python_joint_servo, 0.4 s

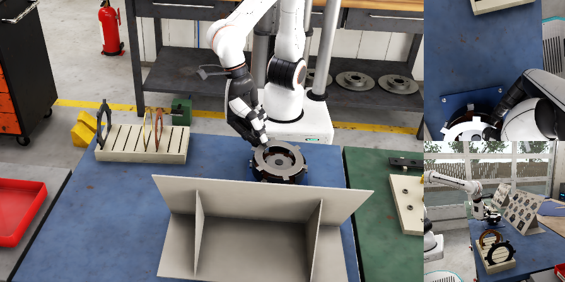R joints 31 -2 106 1 88 79, 560 -118 103, 66 59 -47, -43 -22 -87, 0, tips 23 54 176, 24 76 179, 9 64 89, -14 61 80, -30 60 72. Torso joints 349. Base. Camera 1537 -221 850, -79 -3 -61, -4 100 1
arm.servo_j([0.535, -0.028, 1.854, 0.012, 1.528, 1.385])
arm.gripper.move(0.000)
arm.move_thumb(0.023, 0.054, 0.176)
arm.move_index(0.024, 0.076, 0.179)
arm.move_middle(0.009, 0.064, 0.089)
arm.move_ring(-0.014, 0.061, 0.080)
arm.move_little(-0.030, 0.060, 0.072)
torso.move(0.349)
base.move(0.000, 0.000, 0.000)

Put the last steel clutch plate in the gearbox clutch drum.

arm.servo_j([0.534, -0.028, 1.853, 0.009, 1.528, 1.388])
arm.gripper.move(0.015)
arm.move_thumb(0.020, 0.034, 0.176)
arm.move_index(0.025, 0.076, 0.179)
arm.move_ring(-0.015, 0.061, 0.079)
arm.move_little(-0.029, 0.060, 0.072)
